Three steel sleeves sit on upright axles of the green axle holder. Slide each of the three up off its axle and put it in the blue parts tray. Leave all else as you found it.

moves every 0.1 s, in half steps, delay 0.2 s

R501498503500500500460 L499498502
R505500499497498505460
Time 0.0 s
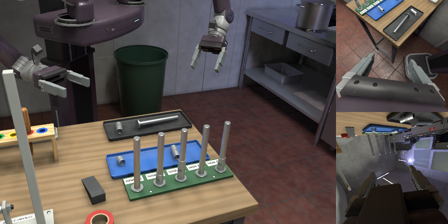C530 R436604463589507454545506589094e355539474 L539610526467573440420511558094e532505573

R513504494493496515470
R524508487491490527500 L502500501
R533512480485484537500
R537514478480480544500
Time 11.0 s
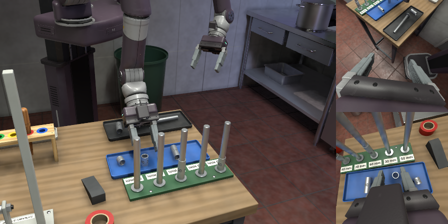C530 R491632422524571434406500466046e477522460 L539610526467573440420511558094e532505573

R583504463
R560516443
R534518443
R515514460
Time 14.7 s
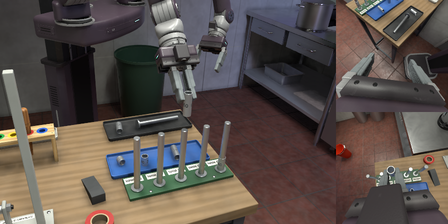C530 R515588416524572434406499465019e472487477 L539610526467573440420511558094e532505573

R525584567501500498500
R519592553
R515598544
R512600535
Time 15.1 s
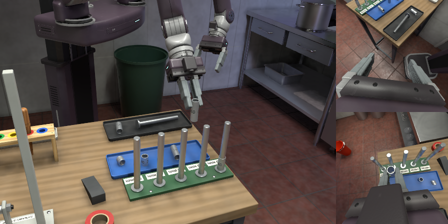C530 R520605430523572434406499466019e484499481 L540610527467573440420511558094e532505573

R509598524
R503580514
R500556507
R498530503
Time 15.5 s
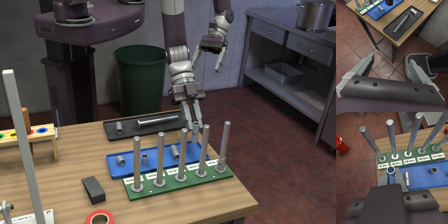C530 R522624435523572434406499466019e491513482 L539610527467573440420511558094e532505573

hold
hold
hold
R499516497
R500532496
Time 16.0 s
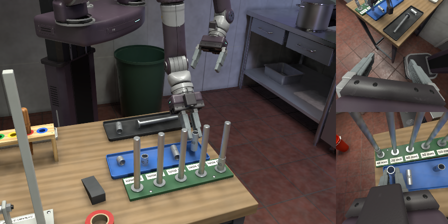C530 R522629436524572434406500466019e493520482 L539610527467573440420511558094e532505573

R501528498
R500514500
hold
R496502502
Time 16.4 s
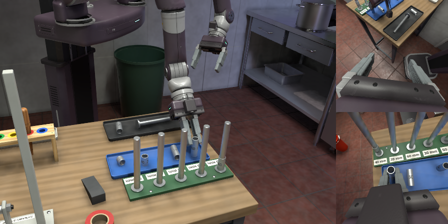C530 R523635435524571434406500466019e494526481 L540610526467573440420511558094e532505573

hold
hold
R500498500500500500500
hold
hold
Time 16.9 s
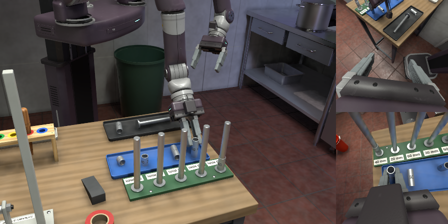C530 R523635435524571434406500466019e494526481 L539610527467573440420511558094e532505573

R497498501
R497498501500500500527
hold
hold
hold
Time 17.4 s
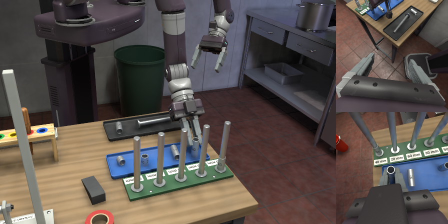C530 R523635435524571434406500466040e494526481 L539610527467573440420511558094e532505573

hold
hold
R497480501
R501460498
R512438496
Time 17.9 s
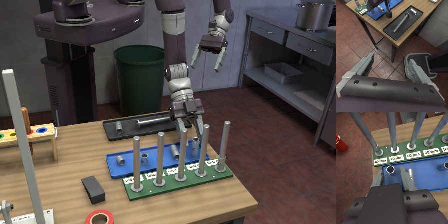C530 R523633435524571434406500466046e494524481 L539610527467573440420511558094e532505573

R529432490
R553472478
R570522465
R557550448498500499500
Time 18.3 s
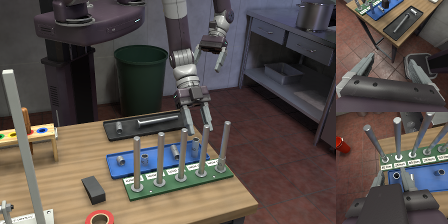C530 R530623432524571434406500466046e493517482 L539610527467573440420511558094e532505573

R535558437
R517546448
R510530464
R503514483
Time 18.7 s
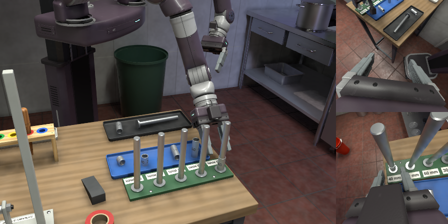C530 R540635420524571434406500466046e494533476 L540610526467573440420511558094e532505573

hold
hold
hold
R496498500500500500469
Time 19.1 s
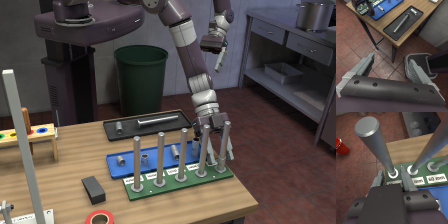C530 R540637418524571433406500466046e494537475 L539610527467573440420511558094e532505573

hold
hold
hold
R497498501
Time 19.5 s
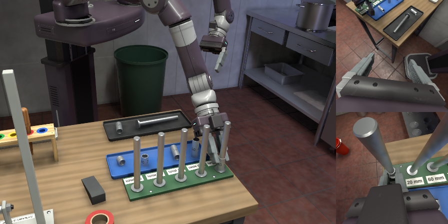C530 R540637418524571434406500466019e494536475 L539610527467573440420511558094e532505573

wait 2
R497478501
R497456501
R497434501
R497420501
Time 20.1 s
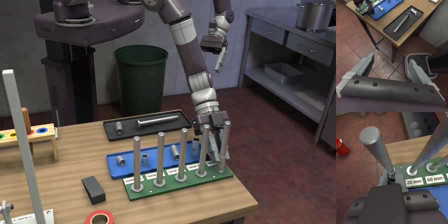C530 R540634418524571434406500466019e494535475 L540610526467573440420511558094e532505573

R497412501
R496412502
R496412502
R497412501
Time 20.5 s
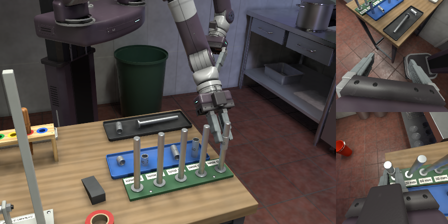C530 R540615418525571434406500465020e491516476 L539610527467573440420511558094e532505573

R496412502
R493414503
R483428506
R465448512
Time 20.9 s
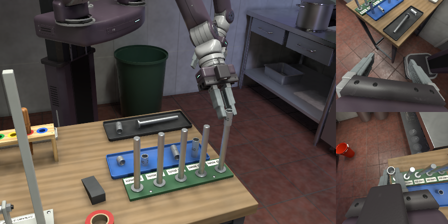C530 R540596418525571434406500465019e486502479 L539610527467573440420511558094e532505573

R441478521
R420504529
R409520532
R408530533
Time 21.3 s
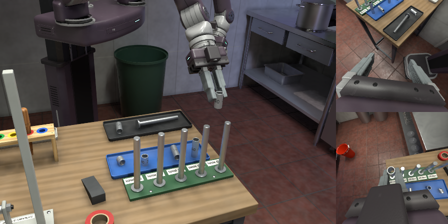C530 R531590421525570434406500465019e481494481 L539610527467573440420511558094e532505573

R414546530
R420560529500500500500
R431568526
R438574526
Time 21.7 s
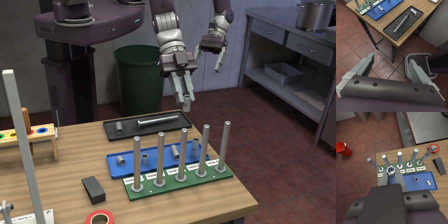C530 R510600429525570433406500465019e477493480 L539610527467573440420511558094e532505573

R443580522
R449584519e524576468
R460586516
R472584511
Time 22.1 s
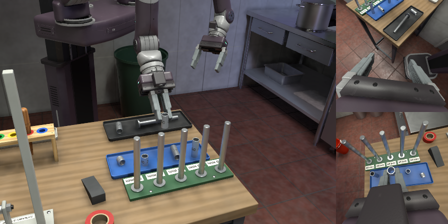C530 R498617433525571433406500465019e481507474 L539610527467573440420511558094e532505573

R484568507
R492548505
R498524503
hold
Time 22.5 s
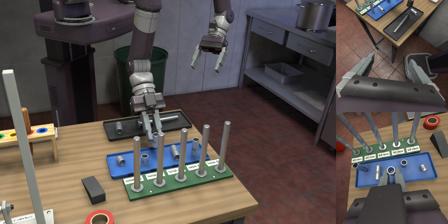C530 R494633434525570433406500465019e484522471 L539610526467573440420511558094e532505573

hold
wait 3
R500498500
hold
hold
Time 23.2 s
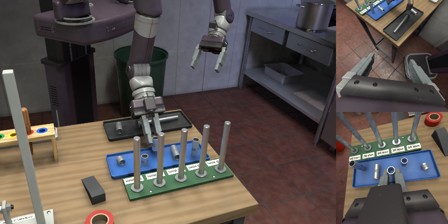C530 R494634435525571434406500465019e484523471 L539610527467573440420511558094e532505573

R499516502
R499532502
R499526502
R499514502
hold
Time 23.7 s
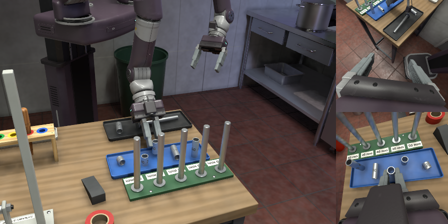C530 R494638435524570433406500466019e485528470 L539610527467573440420511558094e532505573

hold
hold
hold
R500498500500500500500
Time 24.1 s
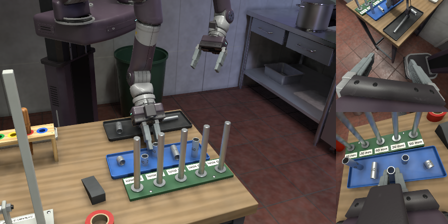C530 R494639435525570433406500465019e485529470 L539610527467573440420511558094e532505573

hold
hold
R497498501
R497498501500500500527
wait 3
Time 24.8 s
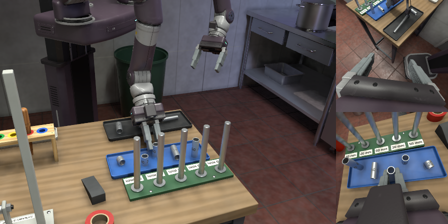C530 R494639434525570433406500465045e485529470 L539610527467573440420511558094e532505573

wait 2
R497484505
R494466510502500501500
R492446516505500503500
R490434520510500503500
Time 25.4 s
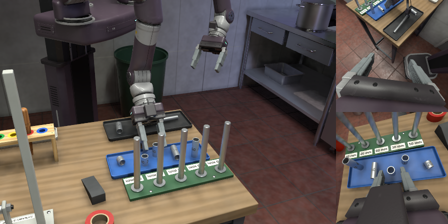C530 R494637435525570433406500465046e484525471 L539610526467573440420511558094e532505573

R489434522519500507500
R489440522529500510500
R490442524532500512500
R489444526532500512500
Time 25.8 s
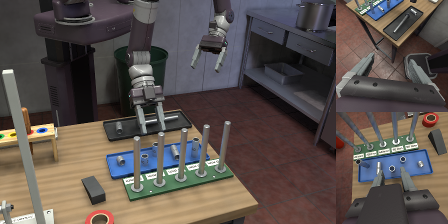C530 R492623439522578442406500465046e479506473 L539610527467573440420511558094e532505573

R488452523526500511500
R492464516519500507500
R497480510
R498492503503500502500
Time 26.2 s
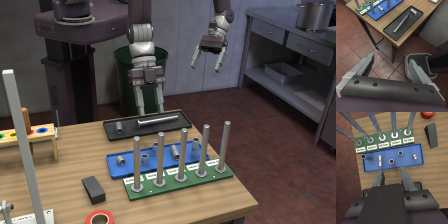C530 R490613444515590459406500465046e472491476 L539610527467573440420511558094e532505573

hold
hold
hold
hold
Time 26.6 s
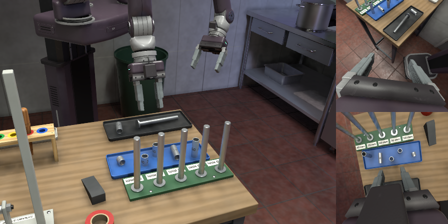C530 R490611445514591462406500465046e471490476 L539610527467573440420511558094e532505573

hold
R496500502
hold
hold
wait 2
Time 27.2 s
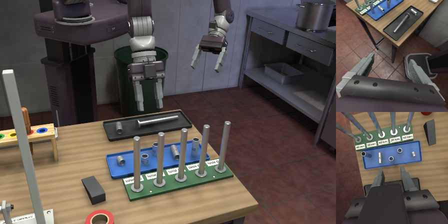C530 R490611445514591462406500465046e471490476 L539610527467573440420511558094e532505573

hold
hold
hold
hold
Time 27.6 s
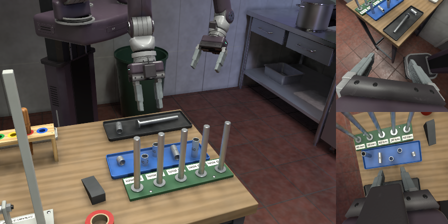C530 R490611445514591462406500465046e471490476 L539610527467573440420511558094e532505573

hold
hold
hold
hold
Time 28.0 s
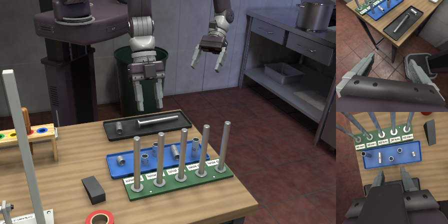C530 R490611445514591462406500465046e471490476 L539610527467573440420511558094e532505573

done
